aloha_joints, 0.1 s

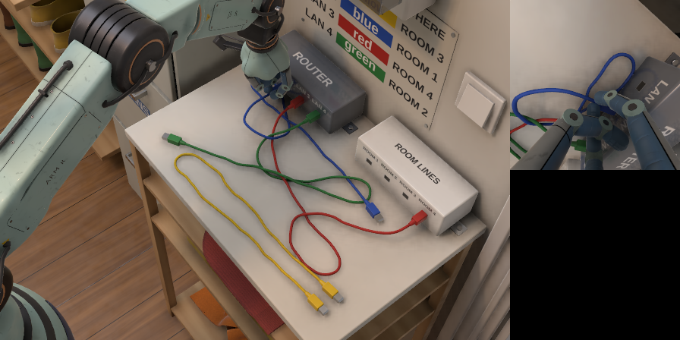R joints -28 54 63 -7 51 19, 588 316 41, 13 3 -99, 97 22 13, 15, tips 0 28 103, 9 2 148, -9 3 147. Torso joints 290. Base. Camera 156 -559 1149, 24 53 -82, 91 -42 0
[-0.495, 0.938, 1.093, -0.121, 0.883, 0.340, 0.11, 0.000, 0.028, 0.103, 0.009, 0.002, 0.148, -0.009, 0.003, 0.147, 0.290, 0.000, 0.000, 0.000]

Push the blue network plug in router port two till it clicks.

[-0.490, 0.963, 1.037, -0.117, 0.911, 0.330, 0.00, 0.000, 0.028, 0.103, -0.004, 0.000, 0.142, 0.005, 0.001, 0.140, 0.291, 0.000, 0.000, 0.000]
